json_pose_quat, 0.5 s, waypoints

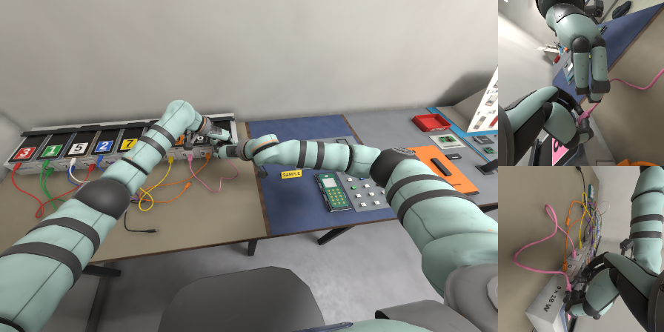R 560 -6 851, 72 3 -69, 1 100 5, 18, tips 14 18 91, 14 61 92, 6 36 63. L 599 3 822, 9 -7 -99, -2 100 -7, 3, tips 15 -28 91, 16 -48 91, 5 -38 54. Base. Head -9 46. Camera 152 -12 1331, 57 -10 -82, -15 -99 2
{"right": {"position": [0.560, -0.006, 0.851], "rotation": [0.391, 0.012, 0.920, 0.022], "gripper": 0.018, "thumb": [0.014, 0.018, 0.091], "index": [0.014, 0.061, 0.092], "middle": [0.006, 0.036, 0.063]}, "left": {"position": [0.599, 0.003, 0.822], "rotation": [0.043, -0.013, 0.998, -0.035], "gripper": 0.003, "thumb": [0.015, -0.028, 0.091], "index": [0.016, -0.048, 0.091], "middle": [0.005, -0.038, 0.054]}, "base": [0.000, 0.000, 0.000], "head": [-0.149, 0.798]}

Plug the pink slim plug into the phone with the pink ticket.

{"right": {"position": [0.562, -0.005, 0.850], "middle": [0.006, 0.036, 0.062]}, "left": {"position": [0.601, 0.002, 0.822], "rotation": [0.041, 0.018, 0.998, -0.036], "gripper": 0.000, "thumb": [0.015, -0.035, 0.087], "index": [0.017, -0.041, 0.087], "middle": [0.005, -0.038, 0.052]}, "base": [0.000, 0.000, 0.001]}
